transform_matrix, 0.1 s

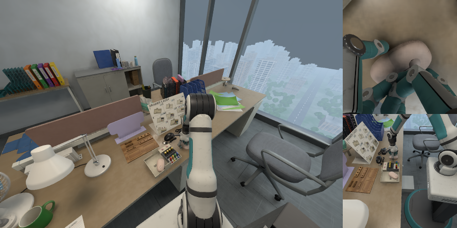R 487 -277 768, 0 0 -100, 14 -99 0, 72, tips 0 -39 147, -20 7 91, 28 38 147, -27 38 147, 14 4 117. Base. Camera 17 140 1550, 68 -42 -60, -52 -85 0
matrix: 0.990 0.141 -0.004 0.487 0.141 -0.990 0.001 -0.277 -0.003 -0.001 -1.000 0.768; gripper: 0.072; thumb: 0.000 -0.039 0.147; index: -0.020 0.007 0.091; middle: 0.028 0.038 0.147; ring: -0.027 0.038 0.147; little: 0.014 0.004 0.117
base: 0.000 0.000 0.000

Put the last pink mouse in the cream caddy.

matrix: 0.990 0.142 -0.002 0.488 0.142 -0.990 0.000 -0.277 -0.002 0.000 -1.000 0.769; gripper: 0.063; thumb: 0.000 -0.033 0.147; index: -0.020 0.006 0.093; middle: 0.023 0.032 0.147; ring: -0.022 0.031 0.147; little: 0.017 0.005 0.113
